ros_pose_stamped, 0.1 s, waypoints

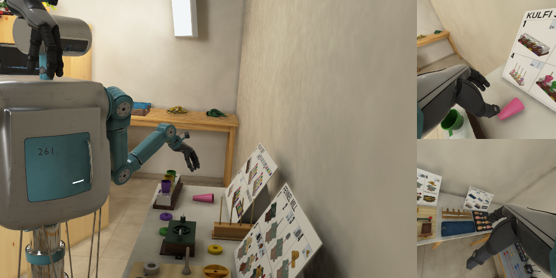R 438 -177 611, 0 0 -100, 100 0 0, 96, tips 15 -12 123, 21 106 124, 4 106 125. L -9 684 151, 45 17 -88, 46 -89 7, 50, tips 15 -14 125, 21 -80 126, 4 -79 125. Base. Camera 1221 -502 662, -68 70 -21, 70 71 7
right_pose: {position: {x: 0.4381, y: -0.1773, z: 0.6106}, orientation: {x: -0.707, y: -0.707, z: 0.001, w: 0.001}}
right_gripper: {position: 0.0960}
right_thumb: {thumb_x: 0.0150, thumb_y: -0.0120, thumb_z: 0.1231}
right_index: {index_x: 0.0212, index_y: 0.1056, index_z: 0.1243}
right_middle: {middle_x: 0.0040, middle_y: 0.1063, middle_z: 0.1253}
left_pose: {position: {x: -0.0093, y: 0.6840, z: 0.1510}, orientation: {x: -0.939, y: -0.237, z: -0.247, w: 0.027}}
left_gripper: {position: 0.0503}
left_thumb: {thumb_x: 0.0151, thumb_y: -0.0142, thumb_z: 0.1246}
left_index: {index_x: 0.0211, index_y: -0.0796, index_z: 0.1259}
left_middle: {middle_x: 0.0038, middle_y: -0.0793, middle_z: 0.1254}
base: {forward: 0.0000, left: 0.0000, turn_left: 0.000}

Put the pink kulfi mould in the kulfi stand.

right_pose: {position: {x: 0.4381, y: -0.1778, z: 0.6104}, orientation: {x: -0.707, y: -0.707, z: 0.000, w: 0.000}}
left_pose: {position: {x: 0.0398, y: 0.7043, z: 0.1172}, orientation: {x: -0.958, y: -0.272, z: -0.094, w: 0.012}}
left_gripper: {position: 0.0508}
left_thumb: {thumb_x: 0.0151, thumb_y: -0.0135, thumb_z: 0.1246}
left_index: {index_x: 0.0211, index_y: -0.0803, index_z: 0.1259}
left_middle: {middle_x: 0.0038, middle_y: -0.0785, middle_z: 0.1254}
base: {forward: -0.0002, left: 0.0003, turn_left: 0.000}
